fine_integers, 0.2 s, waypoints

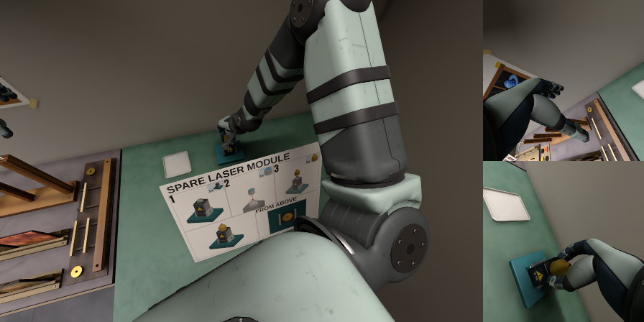R 504 -190 111, -2 0 -100, 98 19 -2, 36, tips 13 15 105, 20 64 106, 5 64 105, -8 34 55. L 524 212 426, 0 0 -100, -100 0 0, 81, tips 13 10 103, 18 -89 104, 3 -89 105, -11 -90 102. Base. Head -29 60. Camera 112 -33 684, 43 -24 -87, -48 -88 0
50373,-18986,11052,-19942,-24144,184,3633,1298,1500,10452,1997,6394,10557,519,6392,10525,-828,3436,5467,52413,21221,42578,22205,-22206,-23,8060,1263,1030,10332,1774,-8900,10427,338,-8950,10526,-1054,-9013,10209,0,0,0,-4983,10514

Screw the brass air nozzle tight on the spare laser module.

50541,-19041,11112,-13722,-28049,94,3634,1303,1537,10449,2061,6416,10554,517,6464,10521,-828,3350,5516,52418,21241,42571,22216,-22209,-42,8060,1263,1030,10332,1774,-8900,10427,338,-8950,10526,-1054,-9013,10209,-3,-7,-1,-4980,10512
